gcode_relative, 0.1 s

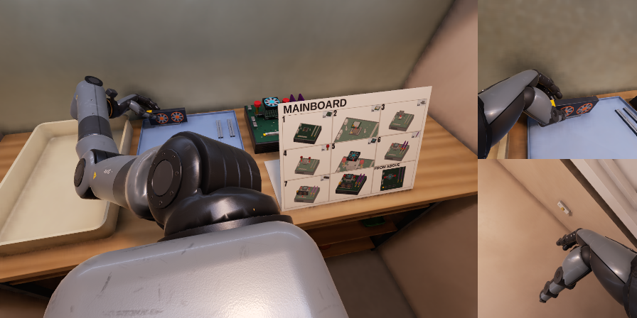R 513 -296 404, 79 61 -4, 61 -79 8, 96, tips 17 -13 122, 29 106 123, 6 107 125, -18 107 121. L -115 801 65, 76 -3 -65, -3 -100 1, 25, tips 17 -27 123, 25 -68 124, 6 -67 124, -13 -40 67. Head 79 49. Camera 65 77 578, 13 64 -76, 98 -19 0

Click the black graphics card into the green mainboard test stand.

T2 G91 G1 X0.0 Y0.4 Z-0.3 A0.0 B0.0 C0.0 S17.8
T2 M100 (thumb) -0.1 -2.5 0.3
T2 M100 (index) 0.0 2.1 0.0
T2 M100 (middle) 0.0 3.1 0.0
